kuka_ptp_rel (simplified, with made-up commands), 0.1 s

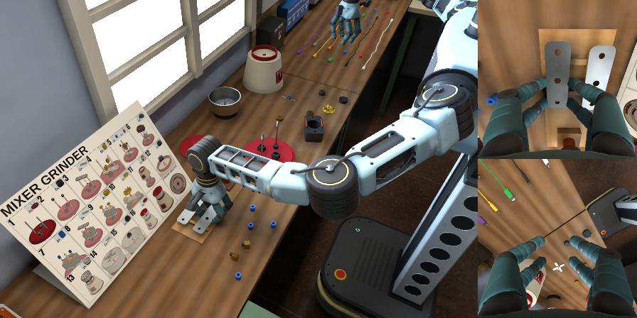R joints 68 75 -57 110 -91 103 68, 430 -354 201, 0 0 -100, -83 56 0, 36, tips 19 -26 131, 19 26 131, -19 26 131, -19 -26 131. L joints 62 62 -74 72 -99 78 9, 506 448 23, 0 0 -100, 100 0 0, 26, tips 19 21 130, 19 -21 131, -19 -21 131, -19 21 131. Torso joints 668. Base. Camera 148 926 815, 35 -62 -70, -87 -49 0

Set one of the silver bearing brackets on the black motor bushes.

R: GRIP(35.8)
L: PTP_REL {A1 0.21, A2 0.16, A3 0.09, A4 0.27, A5 0.03, A6 0.33, A7 0.10}
L: GRIP(11.0)
